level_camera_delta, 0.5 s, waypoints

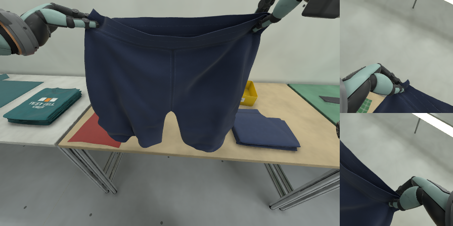R 174 38 316, -16 75 65, -9 -66 74, 0, tips 13 32 105, 19 42 105, 3 39 105. L -171 39 343, 88 20 43, 37 28 -89, 0, tips 14 -34 106, 18 -43 106, 3 -40 105. Base. Head 5 36. Camera 551, -1 66 75, 100 1 0

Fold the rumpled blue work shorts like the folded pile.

R525505464489491498500t505536480i495475486m502490494 L519506465493513493500t504464479i497525486m502511493 B499500500 E497502
